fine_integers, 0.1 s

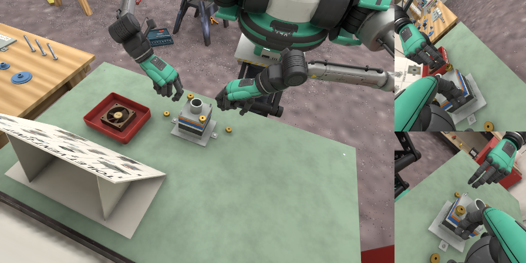R 406 -303 931, 1 0 -100, 8 100 0, 42, tips 15 18 124, 24 75 125, 7 75 125, -10 40 65, -22 40 58. L 401 -84 939, 2 -1 -100, 7 100 -1, 42, tips 15 -18 124, 24 -75 126, 7 -76 125, -10 -41 65, -21 -39 58. Camera 878 -85 1421, -59 -13 -80, -30 95 7
40645,-30312,93119,1221,31299,52,4170,1477,1849,12414,2362,7519,12546,658,7517,12524,-983,4043,6504,-2187,3972,5784,40097,-8443,93915,1125,31181,-196,4228,1502,-1803,12448,2353,-7498,12553,660,-7564,12543,-1015,-4090,6517,-2119,-3875,5823

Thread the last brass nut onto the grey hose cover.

40774,-30854,88782,1296,31296,7,4153,1489,1848,12389,2360,7527,12544,655,7469,12498,-986,4031,6506,-2166,3977,5801,39604,-7751,89180,1322,31286,-107,4238,1561,-1851,12396,2351,-7503,12551,664,-7557,12547,-1015,-3990,6617,-2130,-3894,5960
